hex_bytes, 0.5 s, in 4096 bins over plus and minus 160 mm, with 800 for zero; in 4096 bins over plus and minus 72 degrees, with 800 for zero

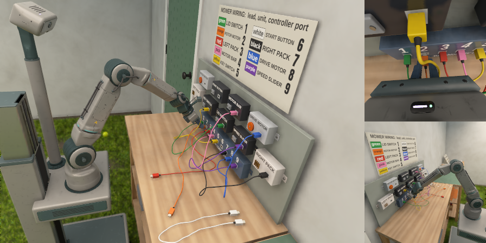R 154 654 1160, 64 74 19, 29 -1 -96, 17. Base. Camera 1562, 4 48 88, 100 -7 0

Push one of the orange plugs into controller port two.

85B7FE84F8097FE7F7FFF7FC800801
